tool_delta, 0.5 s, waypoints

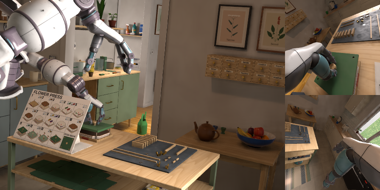R -111 155 1305, 1 100 -1, 94 -1 33, 119, tips 21 -14 152, 30 130 154, 6 130 155. L -240 590 2172, 3 100 0, -97 3 -26, 19, tips 21 -35 153, 34 -74 155, 9 -75 154. Base. Camera 687, 2 18 98, 100 -8 0

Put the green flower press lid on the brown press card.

R500500500t500500500i500500500m500500500 L500501509500500500485t504473491i497517493m499512495 B500500500
